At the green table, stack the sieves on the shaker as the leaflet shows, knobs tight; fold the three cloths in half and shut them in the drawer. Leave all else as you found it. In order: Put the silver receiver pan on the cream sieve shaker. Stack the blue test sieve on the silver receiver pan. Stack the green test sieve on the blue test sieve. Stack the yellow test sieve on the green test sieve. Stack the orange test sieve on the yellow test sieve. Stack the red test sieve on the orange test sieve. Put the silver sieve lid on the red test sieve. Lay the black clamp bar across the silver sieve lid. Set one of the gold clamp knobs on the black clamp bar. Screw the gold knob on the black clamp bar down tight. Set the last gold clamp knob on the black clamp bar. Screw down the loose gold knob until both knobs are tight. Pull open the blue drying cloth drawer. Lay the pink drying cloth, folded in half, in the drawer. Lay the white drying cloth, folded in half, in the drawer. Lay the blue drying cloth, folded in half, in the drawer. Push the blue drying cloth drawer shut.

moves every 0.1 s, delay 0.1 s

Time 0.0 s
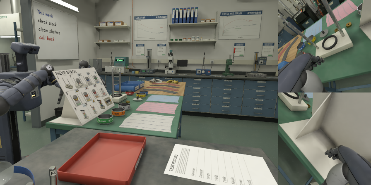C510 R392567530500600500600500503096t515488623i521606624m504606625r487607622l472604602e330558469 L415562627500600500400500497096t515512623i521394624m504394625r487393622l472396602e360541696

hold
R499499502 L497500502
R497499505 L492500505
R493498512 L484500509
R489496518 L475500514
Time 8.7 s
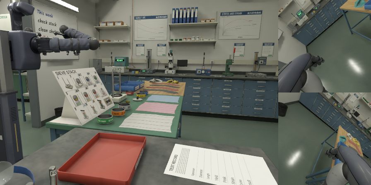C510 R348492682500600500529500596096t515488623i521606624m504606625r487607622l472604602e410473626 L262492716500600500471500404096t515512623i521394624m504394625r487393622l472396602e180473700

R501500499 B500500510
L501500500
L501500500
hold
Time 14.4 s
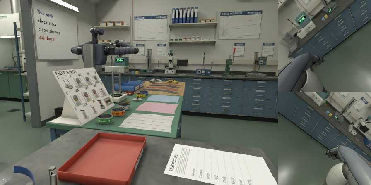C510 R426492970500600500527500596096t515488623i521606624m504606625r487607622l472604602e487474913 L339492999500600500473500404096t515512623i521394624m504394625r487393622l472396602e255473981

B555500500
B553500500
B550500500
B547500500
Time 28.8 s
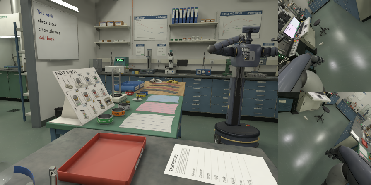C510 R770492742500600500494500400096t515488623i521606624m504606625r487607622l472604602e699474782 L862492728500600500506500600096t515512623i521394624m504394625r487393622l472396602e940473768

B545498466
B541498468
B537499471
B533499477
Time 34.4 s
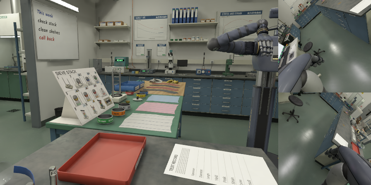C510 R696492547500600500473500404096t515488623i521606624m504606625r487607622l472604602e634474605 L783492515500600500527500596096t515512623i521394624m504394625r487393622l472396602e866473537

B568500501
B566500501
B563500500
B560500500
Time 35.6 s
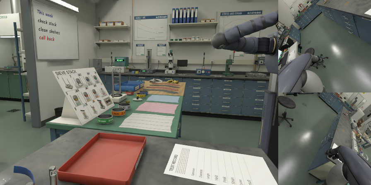C510 R677492478500600500474500404096t515488623i521606624m504606625r487607622l472604602e615474533 L764492446500600500526500596096t515512623i521394624m504394625r487393622l472396602e847473466

B515500500
B508500500
B503500499
B501500495
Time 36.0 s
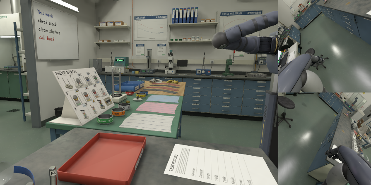C510 R676492472500600500474500404096t515488623i521606624m504606625r487607622l472604602e613474527 L763492441500600500526500596096t515512623i521394624m504394625r487393622l472396602e845473460

B503500488
B505500480
B506500474
R498501499 B508500468
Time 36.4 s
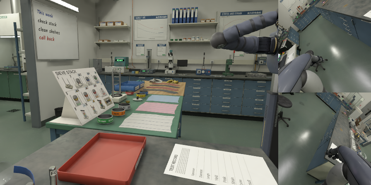C510 R672492475500600500470500405096t515488623i521606624m504606625r487607622l472604602e612474530 L758492440500600500530500595096t515512623i521394624m504394625r487393622l472396602e842473456

L499500500 B510500462
B512500457
B513500451
L499500500 B514499445
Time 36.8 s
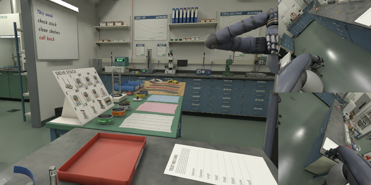C510 R661492481500600500458500409096t515488623i521606624m504606625r487607622l472604602e608474542 L742492435500600500542500591096t515512623i521394624m504394625r487393622l472396602e828473442

B515499440
R499500501 B516499437
L499499501 B518499434
B519499429
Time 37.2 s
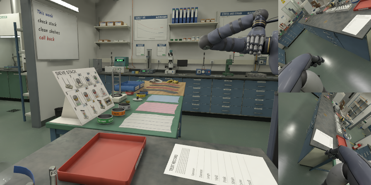C510 R645492492500600500442500419096t515488623i521606624m504606625r487607622l472604602e605474561 L715492432500600500558500581096t515512623i521394624m504394625r487393622l472396602e803473423

R499500500 B519499426
B520499423
B521498421
L499500501 B521498418
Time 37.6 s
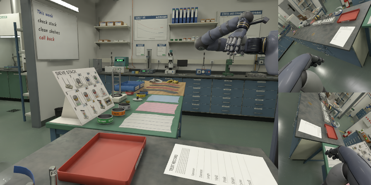C510 R629492510500600500425500434096t515488623i521606624m504606625r487607622l472604602e606474586 L683492435500600500575500566096t515512623i521394624m504394625r487393622l472396602e767473406

B521498418
B522498419
B522498419
B521498420
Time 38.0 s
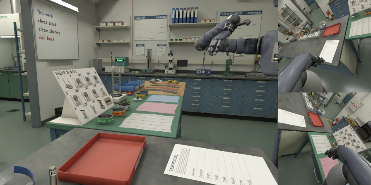C510 R616492533500600500410500456096t515488623i521606624m504606625r487607622l472604602e614474613 L650492447500600500590500544096t515512623i521394624m504394625r487393622l472396602e723473398

B521498421
B520498422
B520498424
B519498427
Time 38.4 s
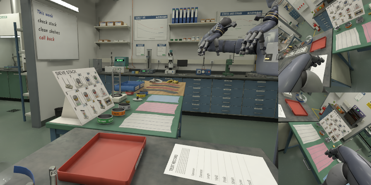C510 R610492558500600500402500479096t515488623i521606624m504606625r487607622l472604602e628474636 L621492466500600500598500521096t515512623i521394624m504394625r487393622l472396602e680473400

B518498431
B517498435
B516499439
B515499443
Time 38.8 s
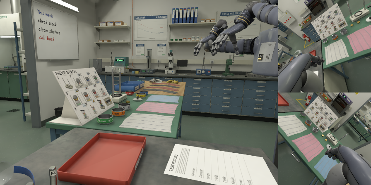C510 R610492580500600500400500501096t515488623i521606624m504606625r487607622l472604602e644474653 L602492488500600500600500499096t515512623i521394624m504394625r487393622l472396602e644473412

L501500499 B514499447
B512499452
B511499459
R501500499 B509499464
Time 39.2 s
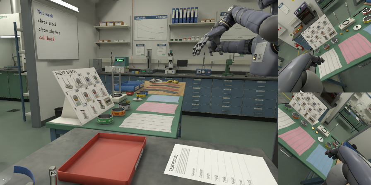C510 R613492596500600500401500517096t515488623i521606624m504606625r487607622l472604602e659474663 L590492506500600500599500483096t515512623i521394624m504394625r487393622l472396602e619473425

L501499499 B507499470
B506499477
R501499499 B505499483
R499499498 L500500498 B502499490
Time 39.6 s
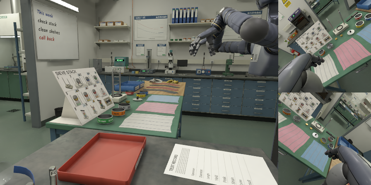C510 R616492604500600500403500525096t515488623i521606624m504606625r487607622l472604602e668474668 L585492517500600500597500475096t515512623i521394624m504394625r487393622l472396602e606473434

hold
R501500499
hold
hold
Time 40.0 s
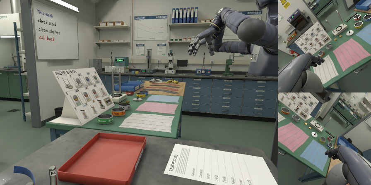C510 R616492605500600500403500526096t515488623i521606624m504606625r487607622l472604602e669474668 L585492517500600500597500474096t515512623i521394624m504394625r487393622l472396602e604473436

hold
hold
hold
B500500500
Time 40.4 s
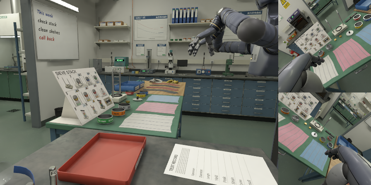C510 R616492605500600500403500526096t515488623i521606624m504606625r487607622l472604602e669474668 L585492518500600500597500474096t515512623i521394624m504394625r487393622l472396602e604473436

B503500500
B510500500
B520500501
B530500505
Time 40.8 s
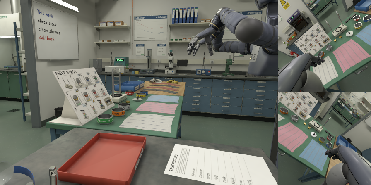C510 R615492607500600500404500527096t515488623i521606624m504606625r487607622l472604602e669474669 L583491519500600500596500473096t515512623i521394624m504394625r487393622l472396602e601473437

B539501508
B547501507
B553501505
B558501504
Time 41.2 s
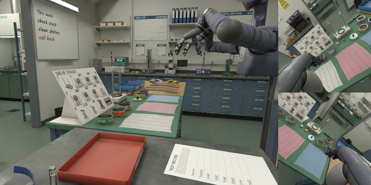C510 R596492611500600500404500527096t515488623i521606624m504606625r487607622l472604602e653474673 L564492524500600500596500474096t515512623i521394624m504394625r487393622l472396602e585473441

B562501504
B565501503
B567501502
B566501502
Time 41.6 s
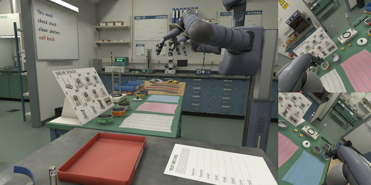C510 R569492618500600500403500526096t515488623i521606624m504606625r487607622l472604602e625474680 L537492531500600500597500474096t515512623i521394624m504394625r487393622l472396602e559473448

B564501501
B560501500
B555501499
B548501499
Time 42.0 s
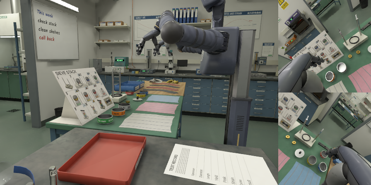C510 R541492625500600500403500525096t515488623i521606624m504606625r487607622l472604602e597474687 L510492538500600500597500475096t515512623i521394624m504394625r487393622l472396602e532473455

B541501498
B533501498
B524501498
B514501498
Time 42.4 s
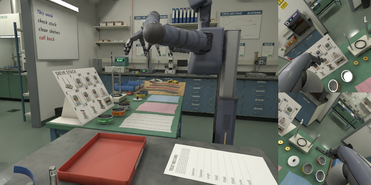C510 R524492629500600500403500525096t515488623i521606624m504606625r487607622l472604602e578474692 L493492542500600500597500475096t515512623i521394624m504394625r487393622l472396602e514473460

hold
hold
hold
hold
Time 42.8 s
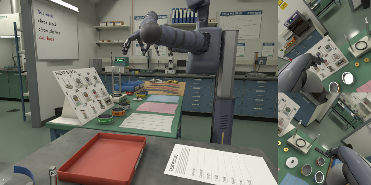C510 R523492630500600500403500526096t515488623i521606624m504606625r487607622l472604602e576474693 L492492543500600500597500474096t515512623i521394624m504394625r487393622l472396602e510473461

hold
hold
hold
hold
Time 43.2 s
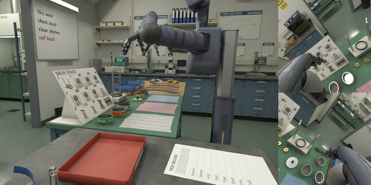C510 R522492630500600500403500526096t515488623i521606624m504606625r487607622l472604602e576474693 L491492543500600500597500474096t515512623i521394624m504394625r487393622l472396602e510473461

hold
hold
B500500500
Lr500504501
